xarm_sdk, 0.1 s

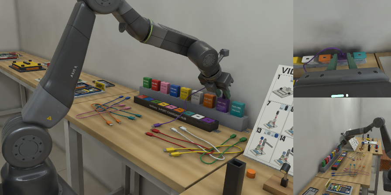R 726 -184 120, 71 0 -71, 1 -100 0, 30. Base. Camera -130 -672 385, 65 70 -29, 74 -67 4
arm.set_servo_cartesian([726.2, -184.0, 119.7, 180.0, -45.0, 0.4])
arm.set_gripper_position(233)
base.move(0.0, 0.0, 0.0)

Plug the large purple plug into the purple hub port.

arm.set_servo_cartesian([723.3, -183.5, 120.6, 179.9, -45.0, 0.4])
base.move(-0.2, 0.0, 0.0)
